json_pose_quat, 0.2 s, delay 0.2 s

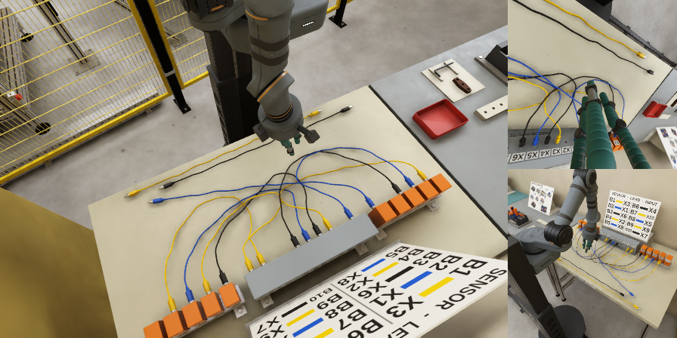R 380 -58 983, -2 25 -97, -91 40 12, 30. Base. Camera 729 -322 1683, -42 17 -89, 44 90 -4
{"arm": {"position": [0.380, -0.058, 0.983], "rotation": [0.060, -0.536, 0.834, 0.112], "gripper": 0.030}, "base": [0.000, 0.000, 0.000]}

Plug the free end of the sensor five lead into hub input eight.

{"arm": {"position": [0.339, -0.087, 0.983], "rotation": [0.079, -0.407, 0.904, 0.107]}}
